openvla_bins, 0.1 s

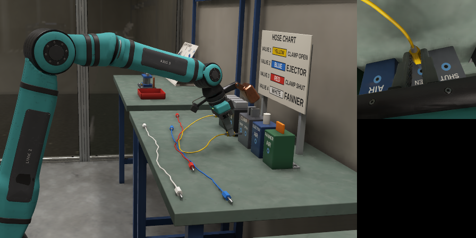R 185 45 1608, 39 87 29, -20 -23 95, 16. Camera 463, 3 -97 -23

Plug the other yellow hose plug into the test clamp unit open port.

133 128 129 128 128 128 0
